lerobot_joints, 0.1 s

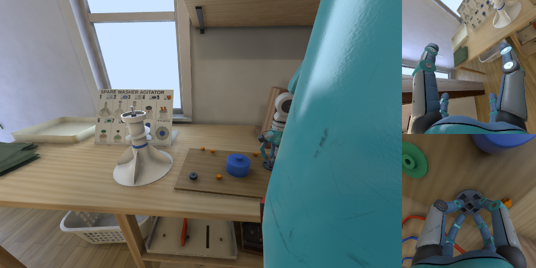R joints 13 110 -82 112 -94 20 -92, 130 -597 52, -1 0 -100, 23 -97 0, 27, tips 0 -21 123, 20 0 123, 0 20 123, -21 0 123. L joints 0 100 22 142 -93 38 -69, 382 254 457, 70 -53 -48, -66 -73 -15, 126, tips 0 73 123, 73 0 123, 0 -73 123, -73 0 123. Torso joints 541. Base. Head -57 26. Camera 126 -77 367, 50 -75 -43, -83 -55 0
{"right_j1.pos": 13.2, "right_j2.pos": 109.6, "right_j3.pos": -82.4, "right_j4.pos": 112.2, "right_j5.pos": -94.4, "right_j6.pos": 20.0, "right_j7.pos": -91.8, "right_grip.pos": 22, "right_thumb_x.pos": 0.0, "right_thumb_y.pos": -20.6, "right_thumb_z.pos": 123.0, "right_index_x.pos": 20.3, "right_index_y.pos": 0.0, "right_index_z.pos": 122.8, "right_middle_x.pos": 0.0, "right_middle_y.pos": 20.1, "right_middle_z.pos": 122.7, "right_ring_x.pos": -20.6, "right_ring_y.pos": 0.0, "right_ring_z.pos": 122.9, "left_j1.pos": 0.0, "left_j2.pos": 100.4, "left_j3.pos": 22.3, "left_j4.pos": 142.4, "left_j5.pos": -93.1, "left_j6.pos": 37.9, "left_j7.pos": -69.2, "left_grip.pos": 100, "left_thumb_x.pos": 0.0, "left_thumb_y.pos": 72.7, "left_thumb_z.pos": 123.1, "left_index_x.pos": 72.8, "left_index_y.pos": 0.0, "left_index_z.pos": 123.1, "left_middle_x.pos": 0.0, "left_middle_y.pos": -72.8, "left_middle_z.pos": 123.1, "left_ring_x.pos": -72.8, "left_ring_y.pos": 0.0, "left_ring_z.pos": 123.1, "t1.pos": 540.8, "forward.pos": 0.0, "left.pos": 0.0, "turn_left.pos": 0.0, "pan.pos": -56.6, "tilt.pos": 25.7}

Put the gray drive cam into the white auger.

{"right_j1.pos": 12.6, "right_j2.pos": 107.4, "right_j3.pos": -82.8, "right_j4.pos": 109.8, "right_j5.pos": -93.8, "right_j6.pos": 18.8, "right_j7.pos": -92.0, "right_grip.pos": 22, "right_thumb_x.pos": 0.0, "right_thumb_y.pos": -20.7, "right_thumb_z.pos": 123.0, "right_index_x.pos": 20.7, "right_index_y.pos": 0.0, "right_index_z.pos": 122.8, "right_middle_x.pos": 0.0, "right_middle_y.pos": 20.4, "right_middle_z.pos": 122.9, "right_ring_x.pos": -20.4, "right_ring_y.pos": 0.0, "right_ring_z.pos": 122.8, "left_j1.pos": 0.0, "left_j2.pos": 100.5, "left_j3.pos": 22.3, "left_j4.pos": 142.4, "left_j5.pos": -93.1, "left_j6.pos": 37.8, "left_j7.pos": -69.1, "left_grip.pos": 100, "left_thumb_x.pos": 0.0, "left_thumb_y.pos": 72.7, "left_thumb_z.pos": 123.1, "left_index_x.pos": 72.8, "left_index_y.pos": 0.0, "left_index_z.pos": 123.1, "left_middle_x.pos": 0.0, "left_middle_y.pos": -72.8, "left_middle_z.pos": 123.1, "left_ring_x.pos": -72.8, "left_ring_y.pos": 0.0, "left_ring_z.pos": 123.1, "t1.pos": 540.7, "forward.pos": 0.0, "left.pos": 0.0, "turn_left.pos": 0.0, "pan.pos": -56.5, "tilt.pos": 25.7}
